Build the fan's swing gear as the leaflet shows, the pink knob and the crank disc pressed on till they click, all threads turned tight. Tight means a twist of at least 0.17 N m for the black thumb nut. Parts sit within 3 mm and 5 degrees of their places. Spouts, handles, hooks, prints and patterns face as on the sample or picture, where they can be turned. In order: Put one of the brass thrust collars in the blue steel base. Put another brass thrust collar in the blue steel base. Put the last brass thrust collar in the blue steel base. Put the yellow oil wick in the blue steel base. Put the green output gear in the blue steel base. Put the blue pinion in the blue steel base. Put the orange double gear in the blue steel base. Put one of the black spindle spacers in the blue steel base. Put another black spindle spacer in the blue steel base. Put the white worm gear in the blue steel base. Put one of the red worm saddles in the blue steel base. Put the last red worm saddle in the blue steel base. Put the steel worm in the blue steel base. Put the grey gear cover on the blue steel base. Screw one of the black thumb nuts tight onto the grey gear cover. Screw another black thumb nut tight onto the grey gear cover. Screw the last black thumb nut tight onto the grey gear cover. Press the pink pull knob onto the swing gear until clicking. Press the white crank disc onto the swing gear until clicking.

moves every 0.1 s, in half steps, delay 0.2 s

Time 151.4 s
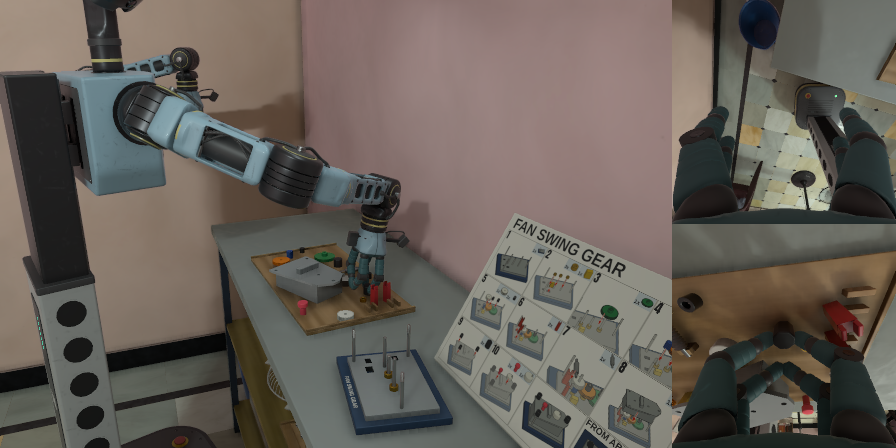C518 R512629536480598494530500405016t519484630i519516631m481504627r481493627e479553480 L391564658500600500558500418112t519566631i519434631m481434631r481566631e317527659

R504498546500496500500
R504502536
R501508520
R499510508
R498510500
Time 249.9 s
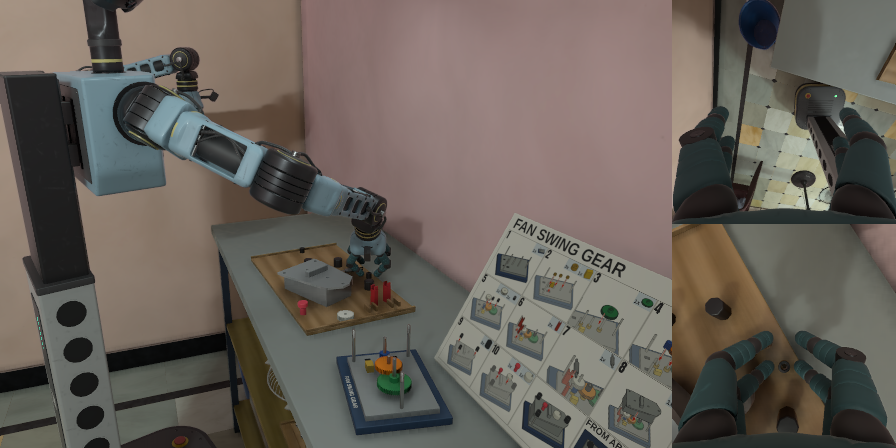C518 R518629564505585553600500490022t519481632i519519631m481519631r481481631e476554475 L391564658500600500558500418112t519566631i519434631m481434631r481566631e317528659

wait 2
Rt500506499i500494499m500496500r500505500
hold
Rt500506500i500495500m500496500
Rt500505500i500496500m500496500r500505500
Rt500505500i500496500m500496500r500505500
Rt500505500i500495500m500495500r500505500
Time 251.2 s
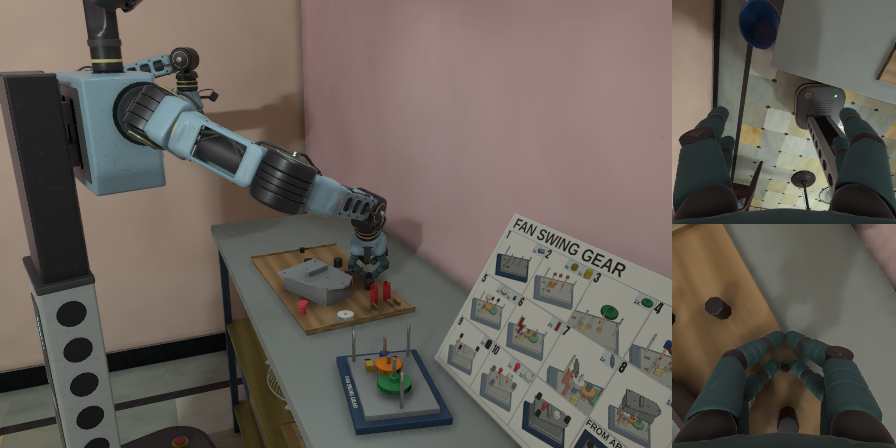C518 R518630564505585553600500490000t519494631i519509631m481515632r481486632e476554475 L391564658500600500558500418112t519566631i519434631m481434631r481566631e317528659

Rt500504498i500495498m500493498r500507498
R498492498i500496498
R500480498r500506498
R499464482t500503499
R500450455
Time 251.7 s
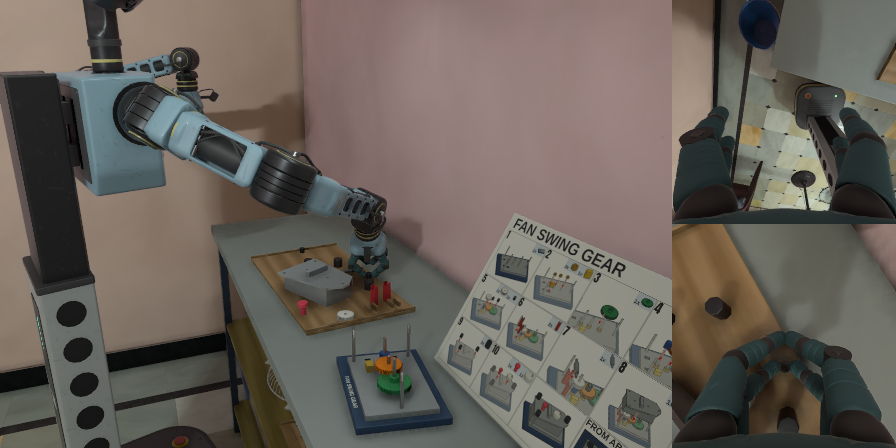C518 R518630564505585553600500490000t519495631i519508631m481514631r481487631e476554475 L391564658500600500558500418112t519566631i519434631m481434631r481566631e317528659

R502444418
R503446388
R501454368
R503462355
R502468351500500502500t500502498i500496498
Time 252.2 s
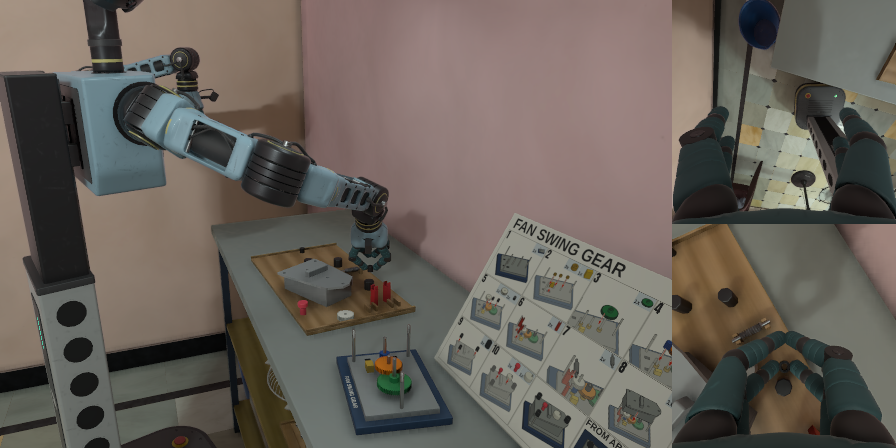C518 R518621554506585553599499490000t519495631i519508631m481514631r481487631e473547465 L391564658500600500558500418112t519566631i519434631m481434631r481566631e317528659

R504472349
R504474349t500502499
R504478347
R504480347
R504482347
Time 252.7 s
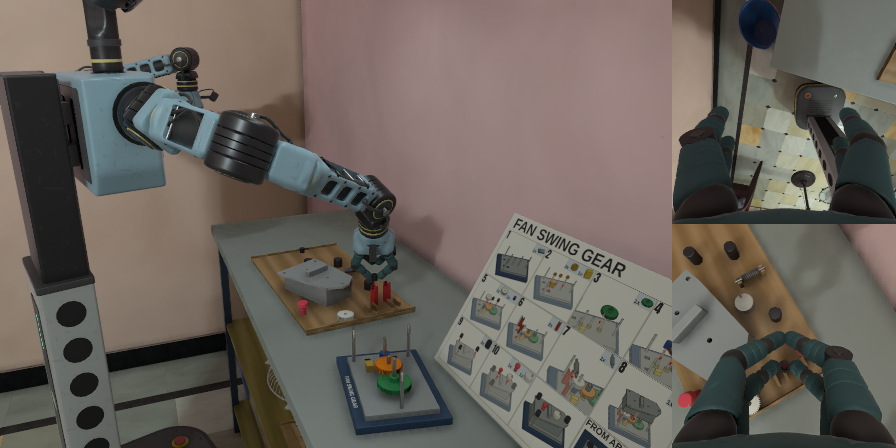C518 R519614525505585553599500490000t519495630i519508630m481514631r481487631e463534451 L391564658500600500558500418112t519566631i519434631m481434631r481566631e317528659

R504482347
R504484347e466474480
R504486349t500502499
R504488349i500497499
R502490349498502500500
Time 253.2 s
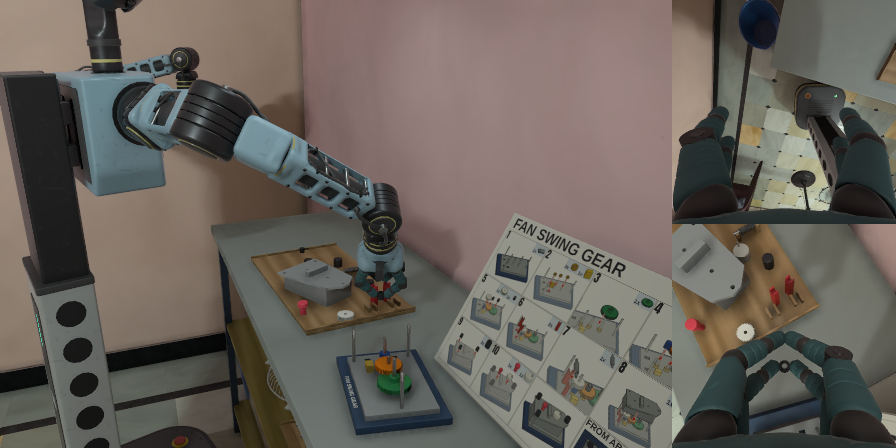C518 R520611494505585553599500490000t519495631i519508630m481514631r481487631e455524445 L391564658500600500558500418112t519566631i519434631m481434631r481566631e317528659

R502492347
R502492349
R501494354
R502498374
R501502400
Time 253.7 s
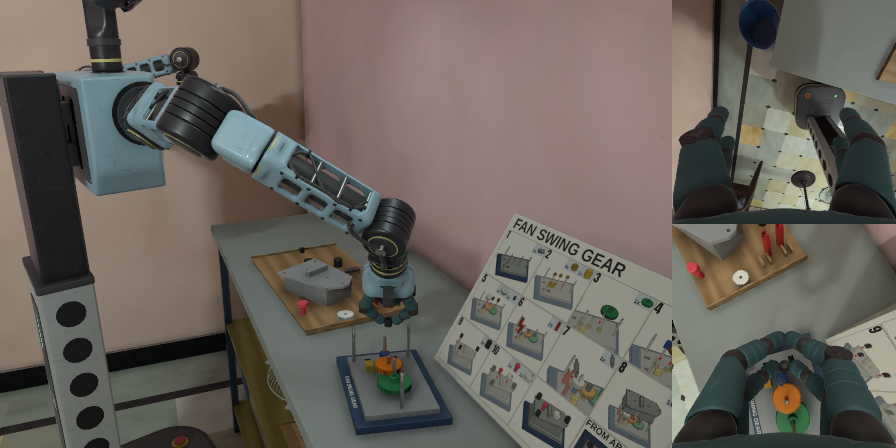C518 R521609464506585553599500489000t519495631i519508631m481514631r481487631e452524443 L392564658500600500558500418112t519566631i519434631m481434631r481566631e317527659

R501502435
R498502466
hold
R497500494
hold
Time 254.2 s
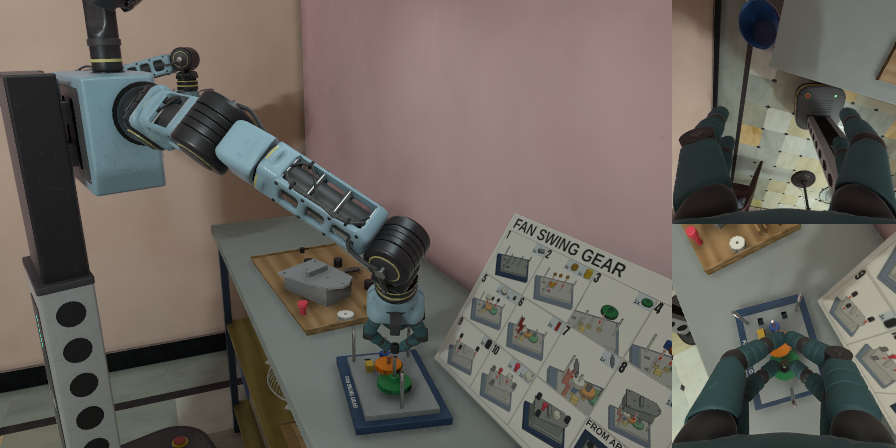C518 R522609445506585553599500489000t519495631i519508631m481514631r481487631e456529445 L392564658500600500558500418112t519566631i519434631m481434631r481566631e317527659

hold
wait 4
R496498503
hold
hold
hold
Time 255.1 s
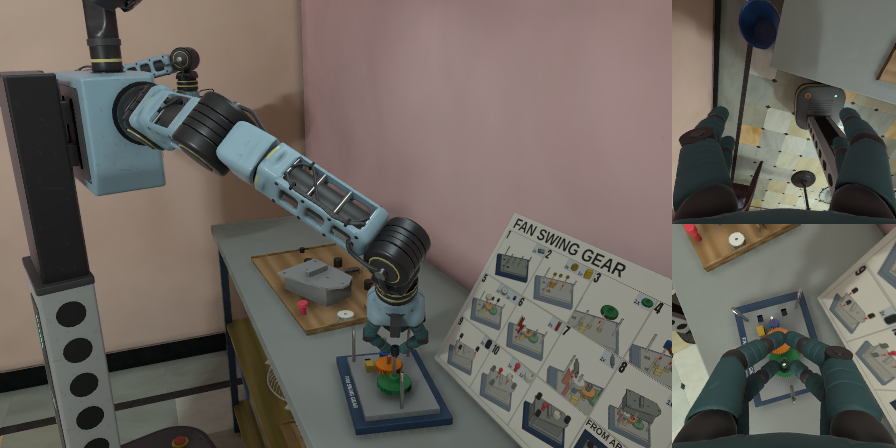C518 R521609444506585552599500489000t519495631i519508631m481514631r481487631e456529445 L392564658500600500558500418112t519566631i519434631m481434631r481566631e317527659

hold
R498500500
R498504500
R498506500
R496506501
R496506501
R496506501
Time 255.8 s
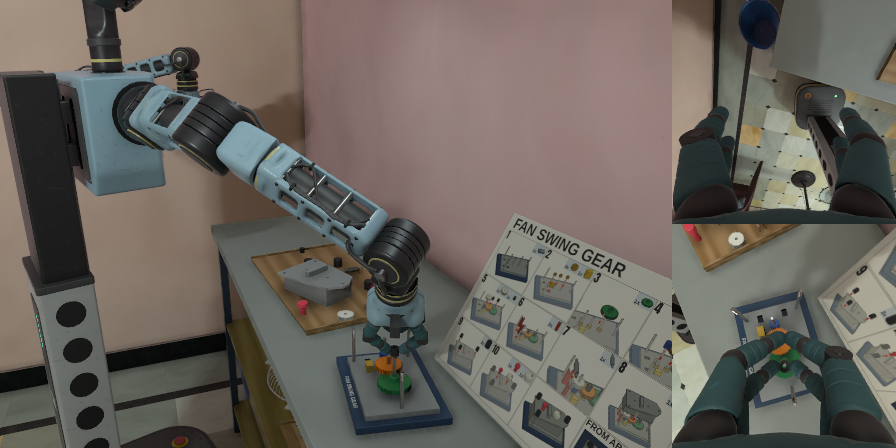C518 R521610444506585552599500489000t519495631i519508631m481514631r481487631e457529446 L392564658500600500558500418112t519566631i519434631m481434631r481566631e317527659

R498506500
R498508500
R498516500
R498524498
R496532499
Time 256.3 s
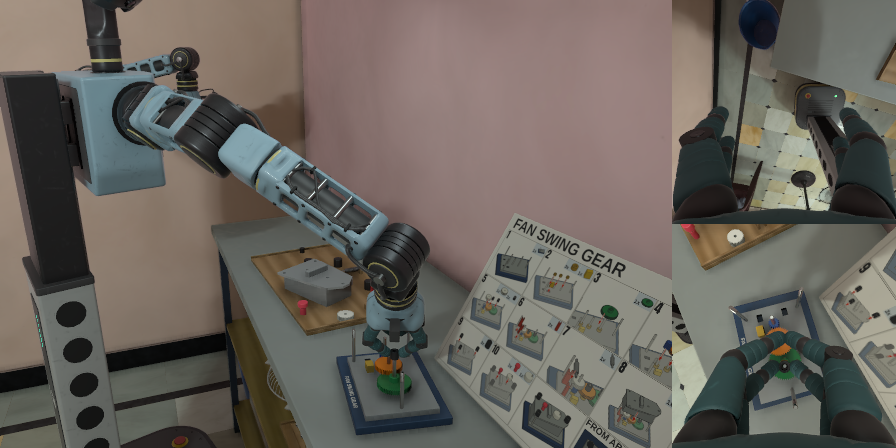C518 R521612444506585552599500489000t519495631i519508631m481514631r481487631e457530446 L392564658500600500558500418112t519566631i519434631m481434631r481566631e317527659

R498534500
R498528500
R498520502
hold
hold
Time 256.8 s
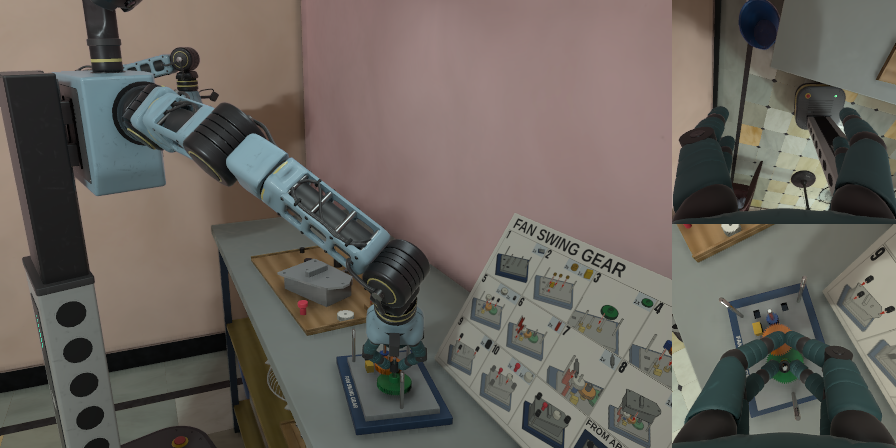C518 R521618444506585552599500489000t519495631i519508631m481514631r481487631e460534448 L392564658500600500558500418112t519566631i519434631m481434631r481566631e317527659

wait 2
Rt500500499i500498498m500495498r500505498
Rt500494500i500504500m500499499r500500499
Rt500488501i500510501m500504500r500495500
Rt500487501i500512501m500505500r500494500
Rm500505500r500494500
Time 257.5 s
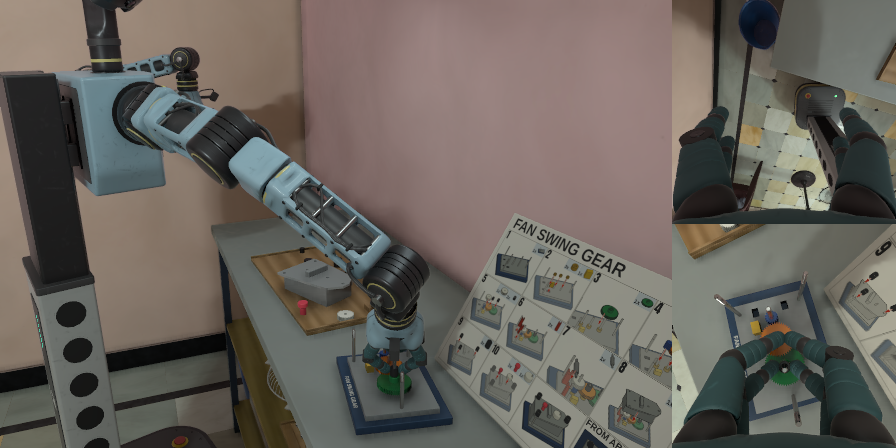C518 R521619444506585552599500489000t519493630i519508630m481514631r481487631e460534448 L392564658500600500558500418112t519566631i519434631m481434631r481566631e317527659

Ri500504500m500503500r500497500
Rt500499500
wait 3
R498482500
R497466505
R496450525498498500500
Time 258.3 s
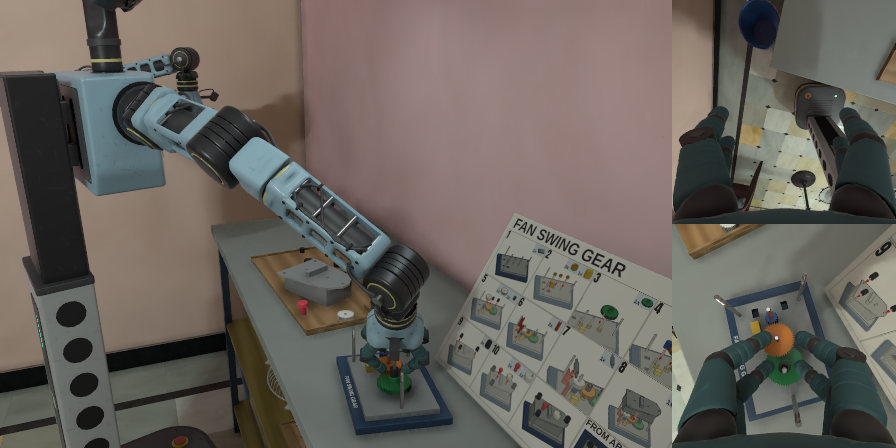C518 R521619445506585552599500489023t519480631i519519631m481519631r481481631e460534448 L392564658500600500558500418112t519566631i519434631m481434631r481566631e317527659

R495442552496494501500
R494450590494492499500
R490462619494488499500
R488476640494486499500
R485484647494486499500
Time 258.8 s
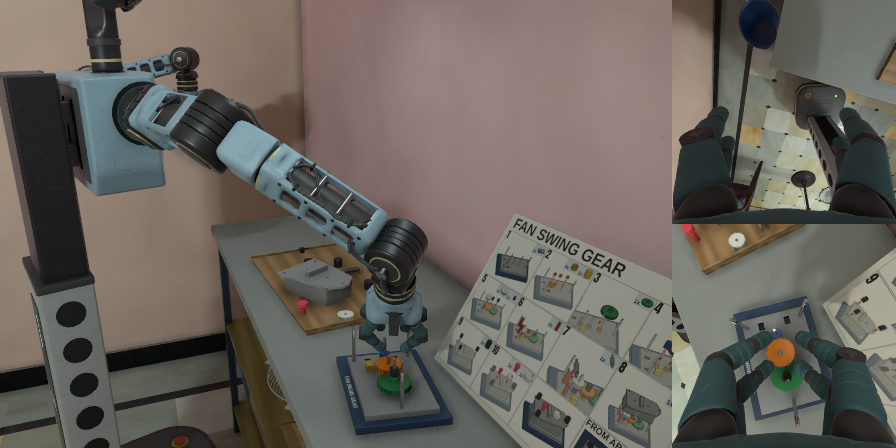C518 R521612449504586551600501490023t519480631i519519631m481519631r481481631e455527445 L392564658500600500558500418112t519566631i519434631m481434631r481566631e317527659

R483492649492486501500
R479496648492486501500
R475498648492486499500
R473498649494486499500
R471500647494486499500
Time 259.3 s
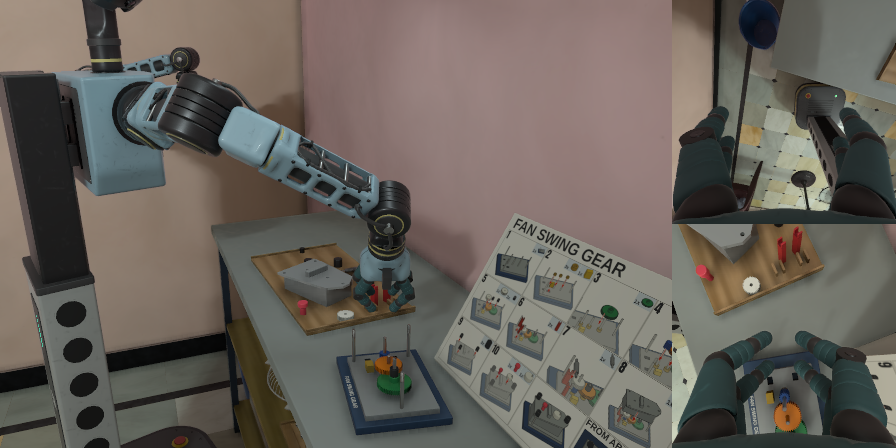C518 R518608479499589545600501500023t519480631i519519631m481519631r481481631e453522444 L392564658500600500558500418112t519566631i519434631m481434631r481566631e317527659

R469502648494486499500
R467504646494486499500
R465506646494486499500
R460506645494486499500
R458506643493486497500
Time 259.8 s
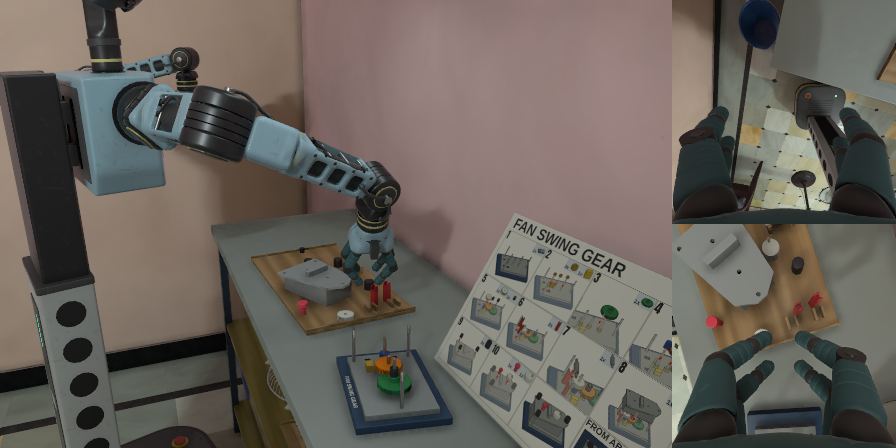C518 R514609506496591541600501509023t519480631i519519631m481519631r481481631e458527447 L391564658500600500558500418112t519566631i519434631m481434631r481566631e317527659

R454508644493486497500
R454508642491486497500
R452510640491486497500e555566582
R450510641491486497500
R445512640493486497500
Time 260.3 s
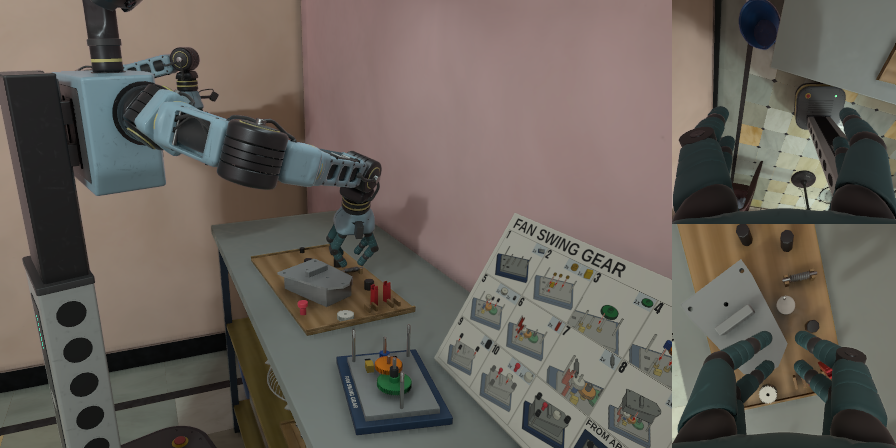C518 R506611535492593535598501519023t519480631i519519631m481519631r481481631e469540457 L391564658500600500558500418112t519566631i519434631m481434631r481566631e317527659

R443512638493486497500
R439514637493486497500
R436516635493486497500
R434518633493486495500
R434518631493486495500e511532634
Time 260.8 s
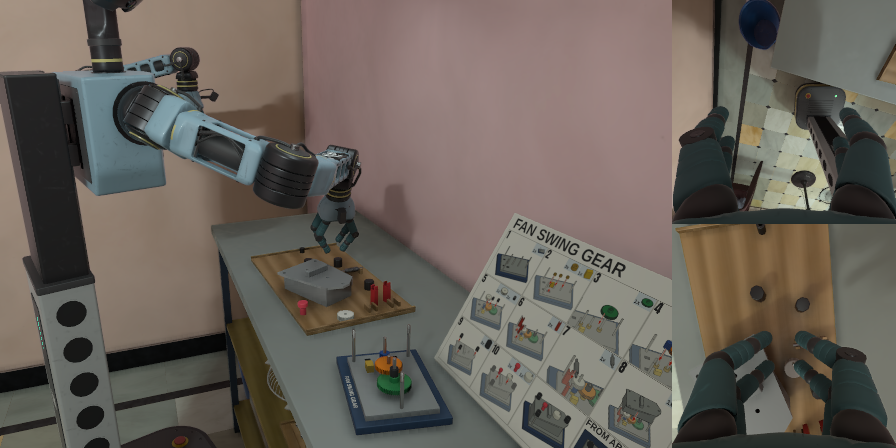C518 R495614566490596528596501529023t519480631i519519631m481519631r481481631e478552477 L391564658500600500558500418112t519566631i519434631m481434631r481566631e317527659

R431522630493486495500e502526638
R431524628493486495500e492520638
R430530622495488497500e481520635
R434534611495488497500
R446536585
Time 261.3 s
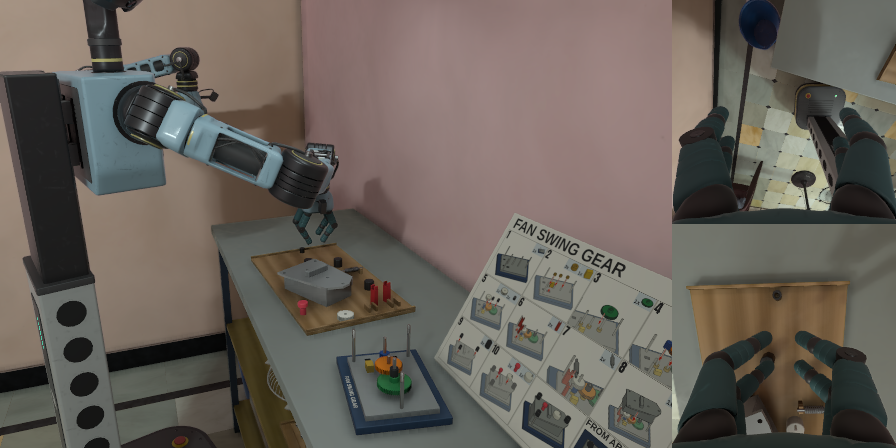C518 R482618592490597521592501539023t519480631i519519631m481519631r481481631e480559504 L391564658500600500558500418112t519566631i519434631m481434631r481566631e317527659

R461534558498494498500
R479524530
hold
hold
hold
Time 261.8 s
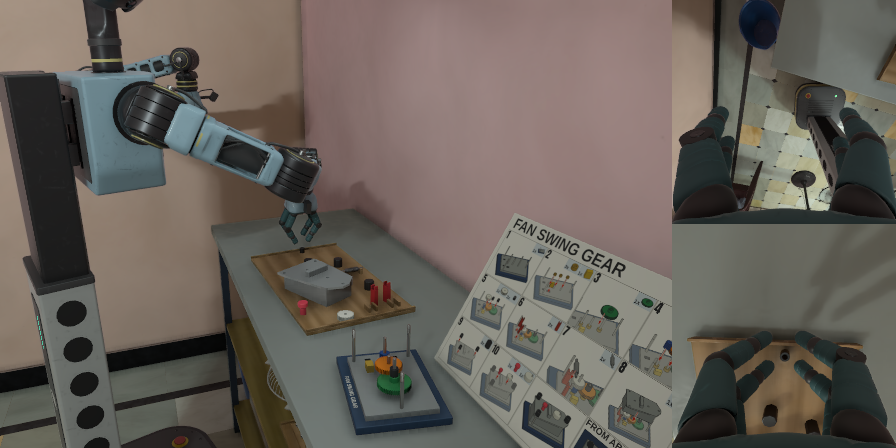C518 R472625609490598517590501544023t519480631i519519631m481519631r481481631e475562523 L391564659500600500558500418112t519566631i519434631m481434631r481566631e317527659

hold
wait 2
R501500496
R501500494
hold
hold
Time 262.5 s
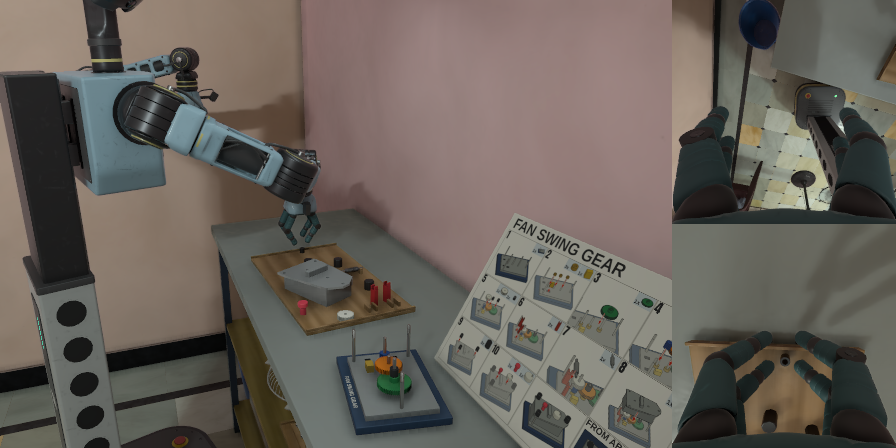C518 R471626610490598518590501544023t519480631i519519631m481519631r481481631e475563524 L391564659500600500558500418112t519566631i519434631m481434631r481566631e317527659

hold
R501508496502500498500
R503516495
R503524495
R501524496502500500500
R500520498
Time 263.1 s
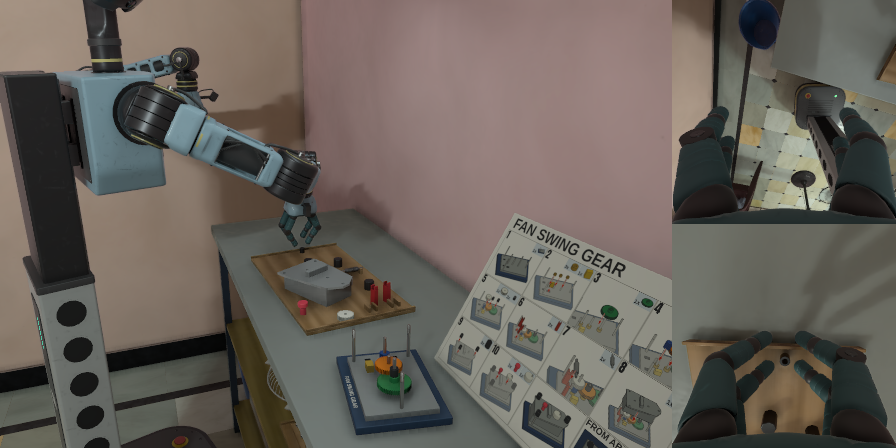C518 R472627609491598518590500544023t519480631i519519631m481519631r481481631e475563523 L391564659500600500558500418112t519566631i519434631m481434631r481566631e317527659

R500514498
hold
hold
hold
hold
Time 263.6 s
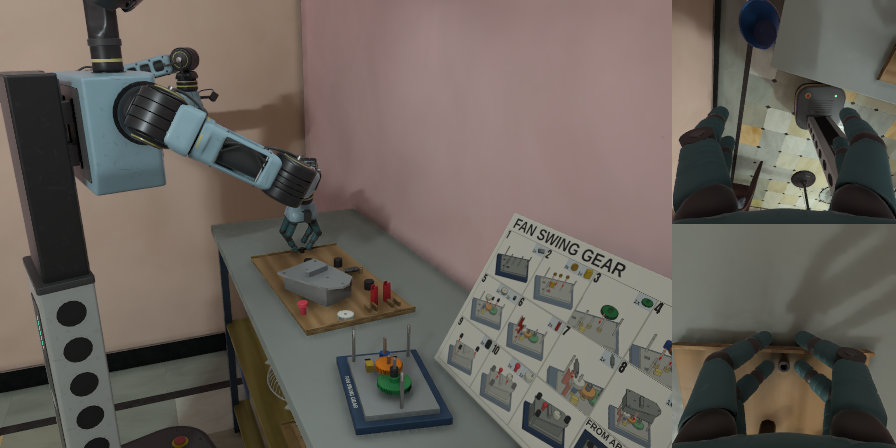C518 R472631609491598519590500544023t519480631i519519631m481519631r481481631e474565523 L391564659500600500558500418112t519566631i519434631m481434631r481566631e317527659

Rt500506500i500495500m500495500r500505500
hold
Rt500506500i500495500r500505500
Rt500506500i500495500m500495500r500505500
Rt500506500i500495500m500496500r500505500
Rt500506500i500495500m500500501r500501500
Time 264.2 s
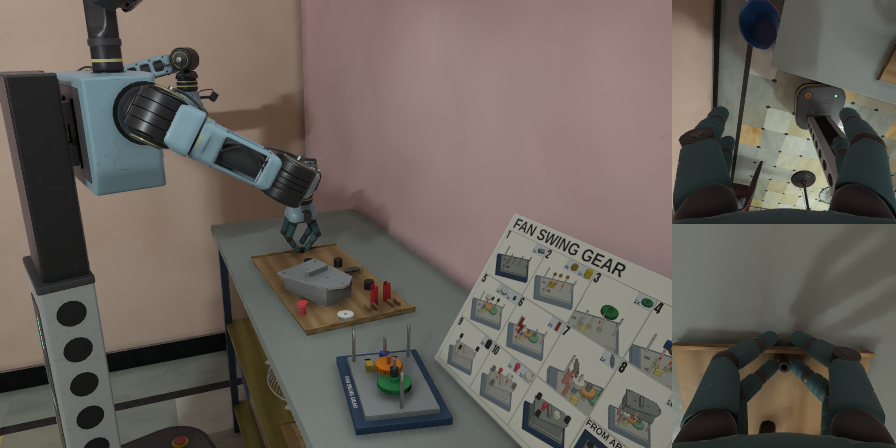C518 R472631609491598519590500544011t519487631i519515631m481515631r481486631e474565523 L391564659500600500558500418112t519566631i519434631m481434631r481566631e317527659

Rt500506500i500495500m500501500
Ri500495500
Ri500495500
Rt500503498i500496498m500493498r500506498
R499492496t500504498i500496498m500492498r500507498
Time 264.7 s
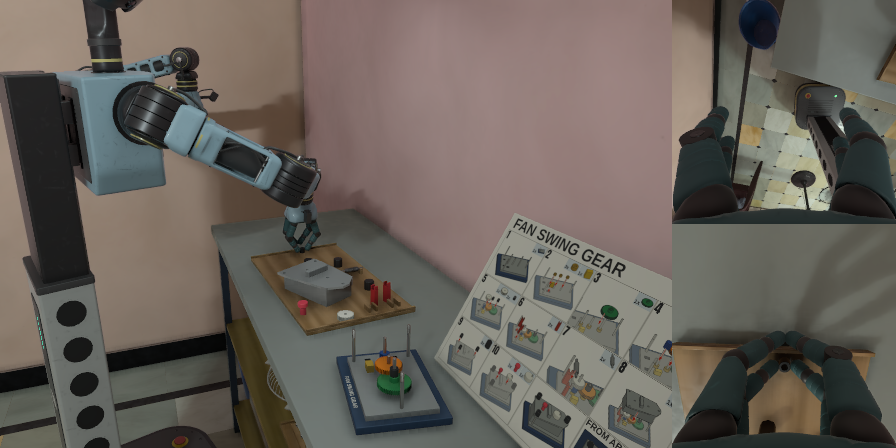C518 R472631609491598519590500544000t519494632i519508632m481515632r481486631e474565523 L391564659500600500558500418112t519566631i519434631m481434631r481566631e317527659

R501482494i500496497m500493498
R510468478500496500500
R526460453500494500500
R543458423500490500500
R557460397500488500500e534472405
R564462377500486500500
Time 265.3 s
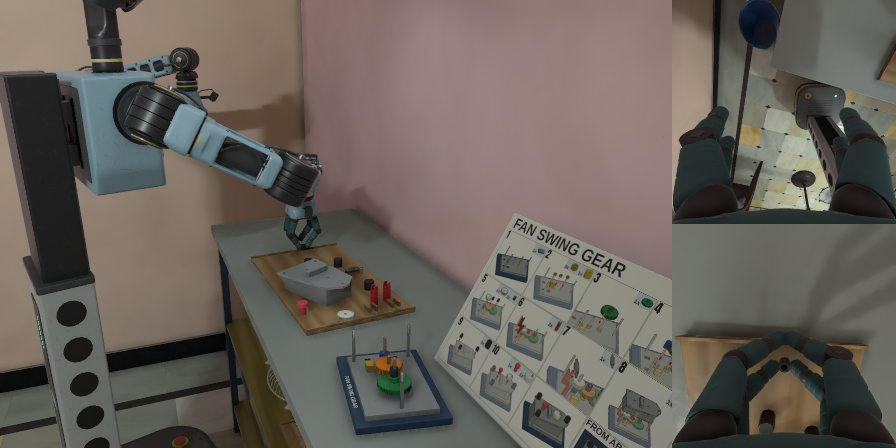C518 R473627607491598519589500545000t519495631i519508631m481514631r481487631e476564520 L391564659500600500558500418112t519566631i519434631m481434631r481566631e317527659

R566466369500484500500
R568470364500484500500
R565474363498482500500
R563474359498484500500t500502499
R558476358498482500500
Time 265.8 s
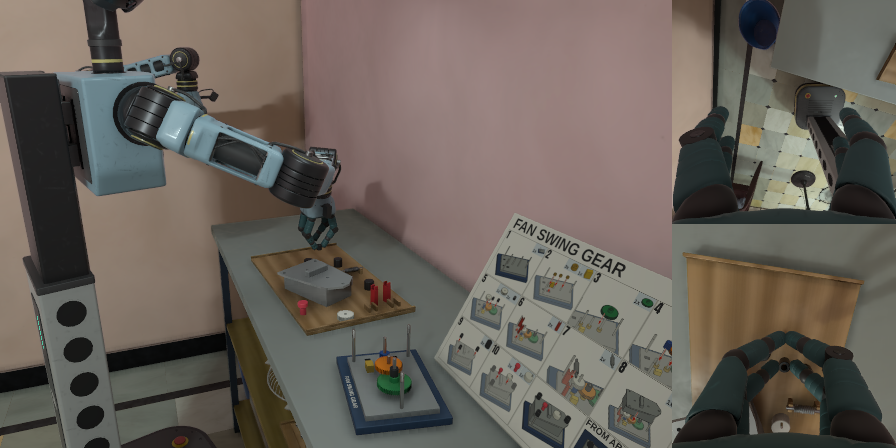C518 R484620587490598519585499552000t519496631i519508631m481514631r481487631e481558498 L391564658500600500558500418112t519566631i519434631m481434631r481566631e317528659

R556478356498484502500
R554480357498482502500
R552480355498484500500i500496499
R547480354500484500500
R545482352500484500500
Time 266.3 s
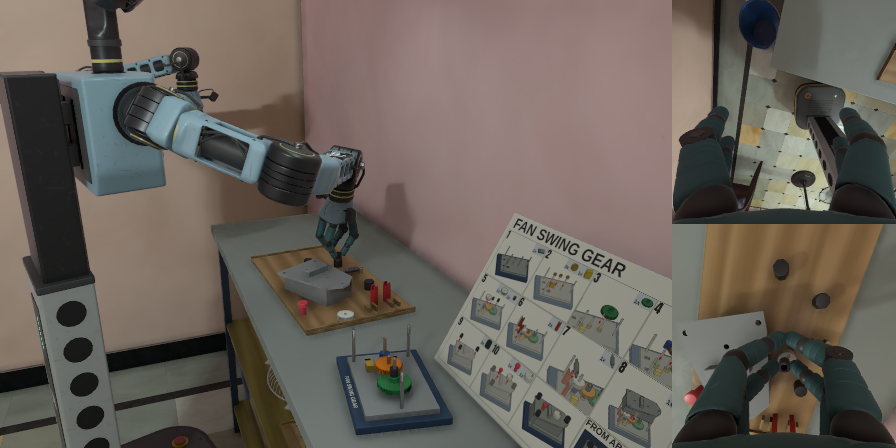C518 R496616559488598517579499562000t519495631i519508631m481514631r481487631e478550476 L391564658500600500558500418112t519566631i519434631m481434631r481566631e317528659

R541482351498484500500i500496498
R539482351498482500500
R535484352498482500500
R533484352500482500500t500502499i500497498
R529484351500484500500
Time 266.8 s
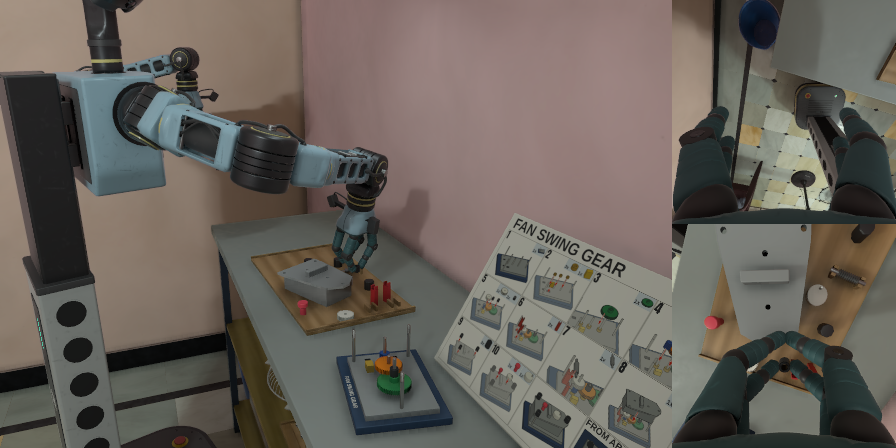C518 R507612527485598515570499571000t519495631i519508631m481514631r481487631e470540459 L391564658500600500558500418112t519566631i519434631m481434631r481566631e317528659

R526484349498484500500
R524486348498484500500
R520486348498484498500
R518488347498484498500
R514490347498482498500
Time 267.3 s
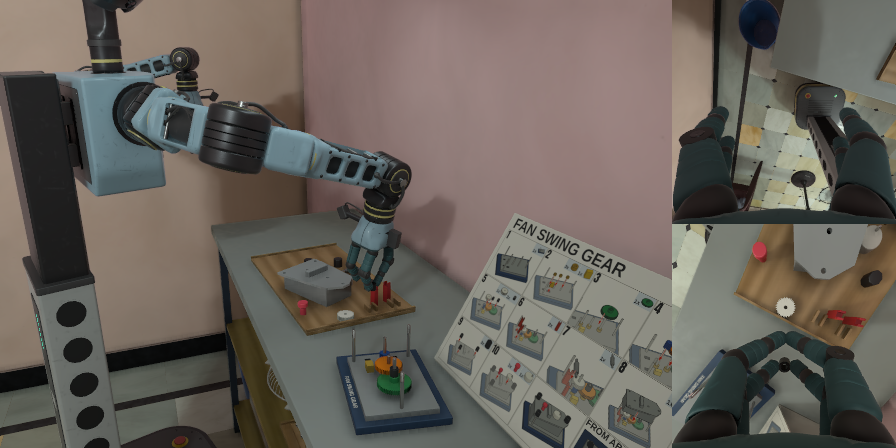C518 R513609497484598514562499579000t519495631i519509630m481514631r481487631e462531449 L391564658500600500558500418112t519566631i519434631m481434631r481566631e317528659

R512494346500482500500
R508504350500484500500
R506518359498484500500
R503532388498488500500
R499544427
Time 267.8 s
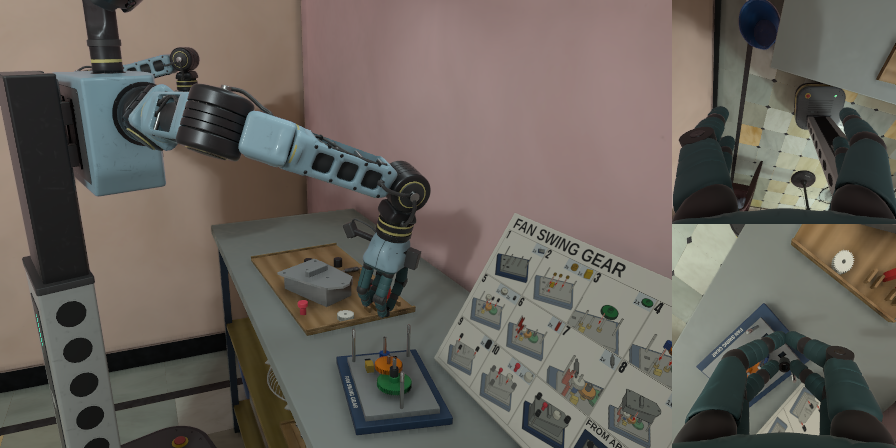C518 R516607470483598512553499585000t519495631i519509630m481514631r481487631e456525446 L391564658500600500558500418112t519566631i519434631m481434631r481566631e317528659

R498542464
R498528488498498498500
R497512496
hold
hold
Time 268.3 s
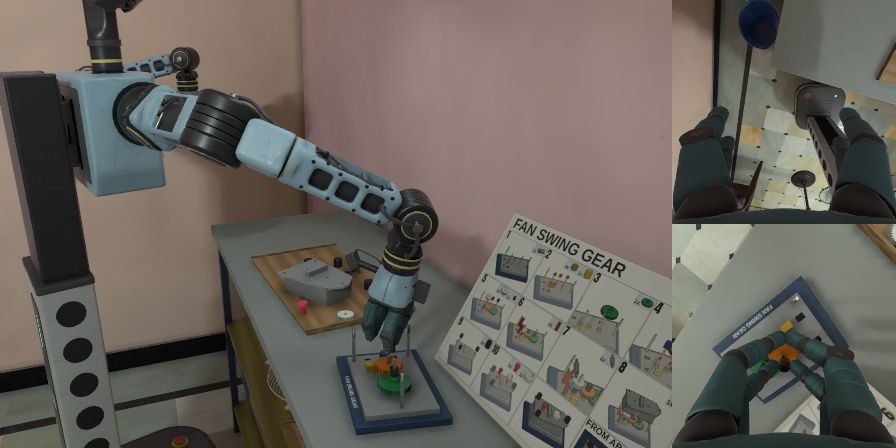C518 R517615452481598511548499588000t519495631i519509630m481514631r481487631e458528447 L392564658500600500558500418112t519566631i519434631m481434631r481566631e317528659

hold
hold
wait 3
R496498503
R497498505
hold
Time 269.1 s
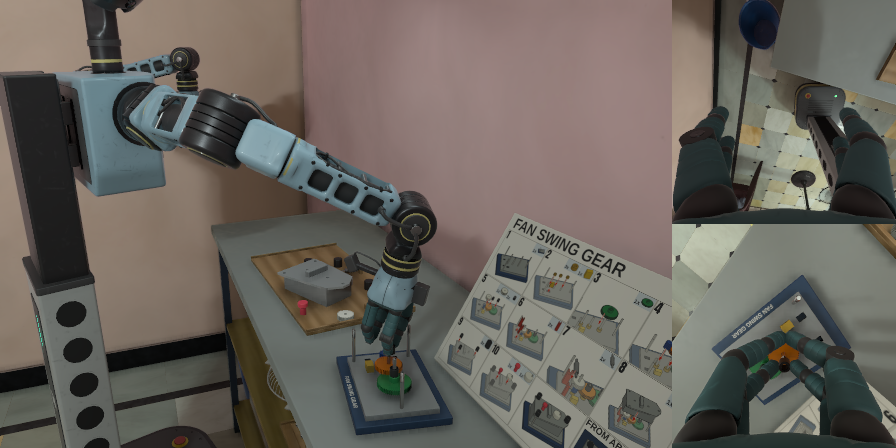C518 R517615452482598510547500588000t519495631i519509630m481514631r481487631e458528447 L392564658500600500558500418112t519566631i519434631m481434631r481566631e317528659

hold
hold
R496498499
hold
R493500497
R493502497t500501499
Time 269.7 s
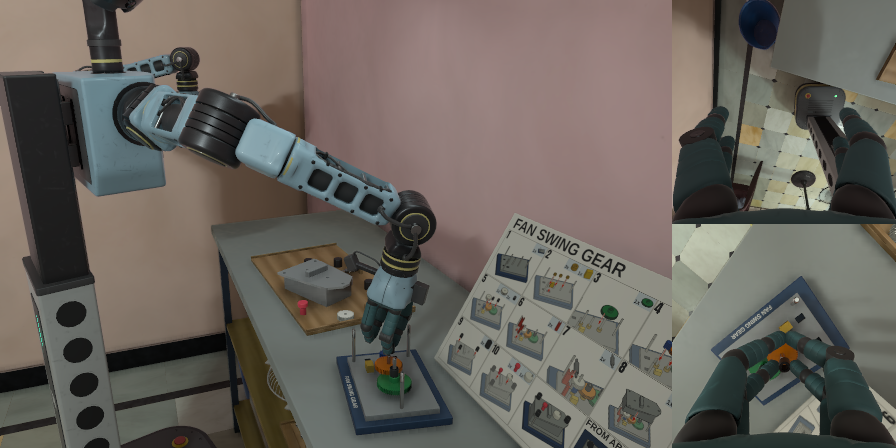C518 R517615452482598510547500588000t519495631i519509630m481514631r481487631e458528446 L392564658500600500558500418112t519566631i519434631m481434631r481566631e317528659

R493504497
R496506499
R496506501
R498506500t500502499
R498506500
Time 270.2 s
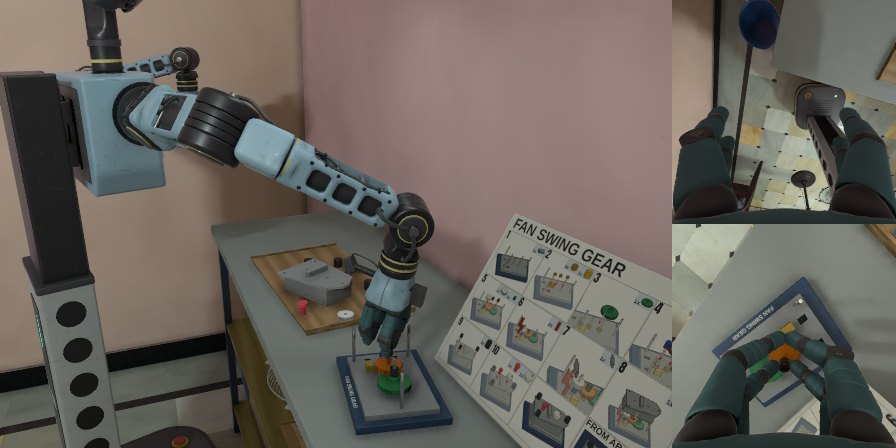C518 R516616452482598510547500588000t519495631i519508630m481514631r481487631e458527446 L392564658500600500558500418112t519566631i519434631m481434631r481566631e317528659

R498508500
R498512500
R498516500
R498516500
R498512500
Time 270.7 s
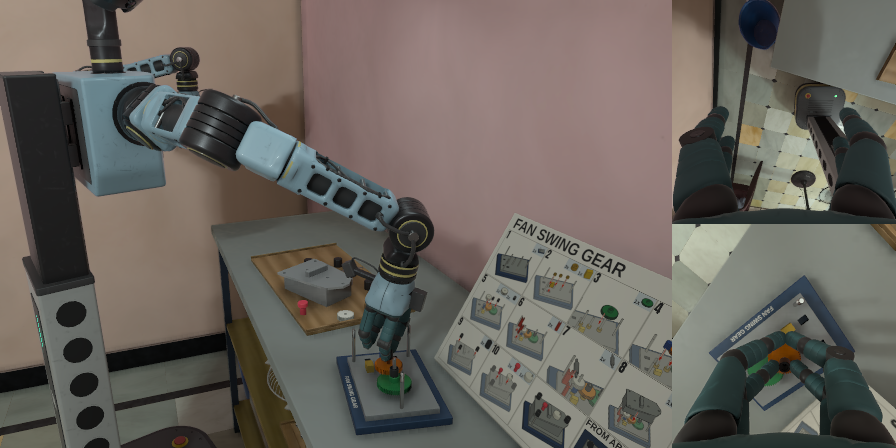C518 R516618452482598510547500588000t519495630i519508630m481514631r481487631e458528447 L392564658500600500558500418112t519566631i519434631m481434631r481566631e317528659

hold
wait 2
R498500500
hold
hold
Rt500500499i500498499m500495498r500504498
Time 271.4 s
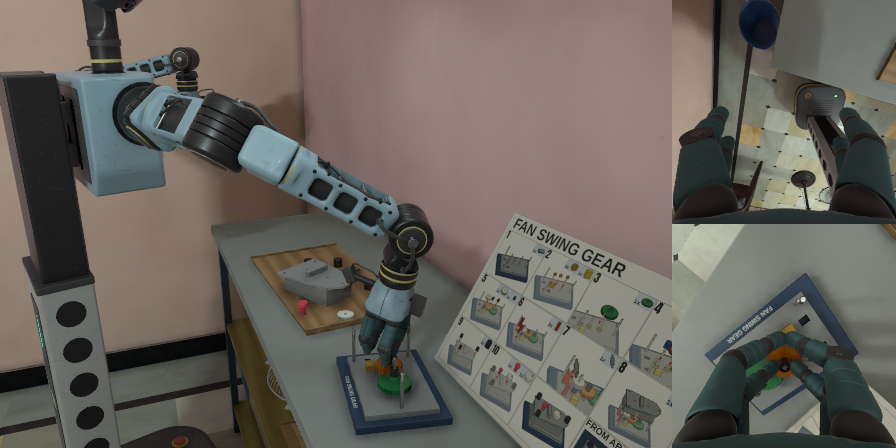C518 R516620452482598510547500588000t519495630i519508630m481514631r481487631e459529447 L392564658500600500558500418112t519566631i519434631m481434631r481566631e317528659

Rt500493500i500504500m500500499r500499499
Rt500486501i500512501m500506500r500493500
Rt500485501i500513501m500508500r500492500
Ri500510501m500507500r500493500
hold
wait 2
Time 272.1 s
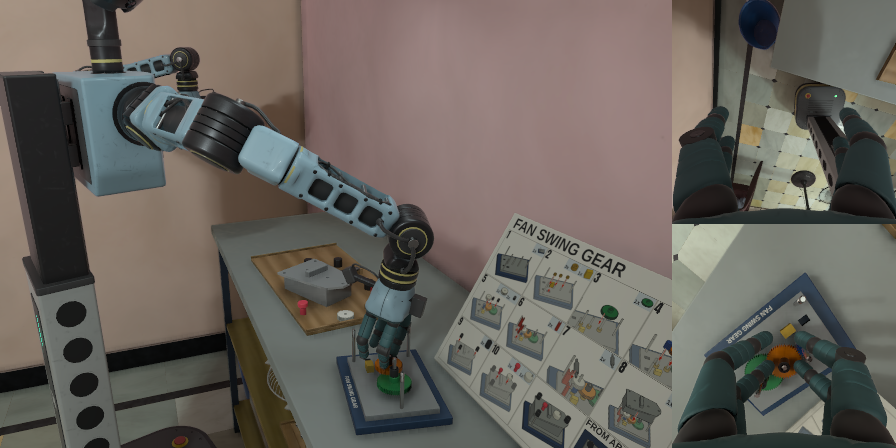C518 R516621452482598510547500588024t519480631i519520631m481520631r481480631e459529447 L392564658500600500558500418112t519566631i519434631m481434631r481566631e317528659

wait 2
R498482498t500493500i500507500m500507500r500493500
R499464504500502500500
R506442523503508504500
R513434553505516507500
R522444590508528513500
R523462622513538518500
